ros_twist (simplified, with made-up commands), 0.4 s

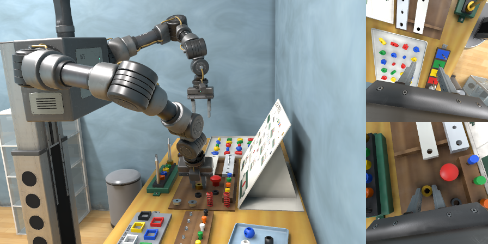R 522 -93 17, 0 50 -86, 100 0 0, 25. L 493 278 182, 0 0 -100, -100 0 0, 54. Base. Camera 687 -1191 502, -18 96 -23, 98 17 -6

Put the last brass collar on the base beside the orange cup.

right_twist: {linear: {x: -0.003, y: -0.001, z: 0.034}, angular: {x: 0.00, y: 0.00, z: 0.00}}
right_gripper: {position: 0.000}
left_twist: {linear: {x: 0.000, y: 0.000, z: 0.000}, angular: {x: 0.00, y: 0.00, z: 0.00}}
left_gripper: {position: 0.054}
cmd_vel: {linear: {x: 0.000, y: 0.000}, angular: {z: 0.000}}
